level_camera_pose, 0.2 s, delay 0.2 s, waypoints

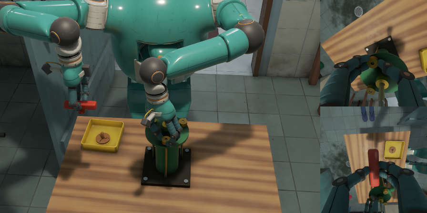R -233 747 837, 1 100 0, 7 0 100, 15, tips 0 -15 143, 12 17 145, -12 17 145. L 10 848 793, 14 99 -8, -82 16 55, 16, tips 0 17 144, 12 -16 146, -12 -17 146. Base. Camera 1049, 0 67 74, 100 1 0
R442687459501600500507500600015t500500500i500500500m500500500 L502712448514599492418516555016t500500500i500500500m500500500 B500500500

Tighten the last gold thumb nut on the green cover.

R442687459501600500508500600001t500534480i500467481m500466481 L503712448509599487448516584001t500479490i500516494m500520492
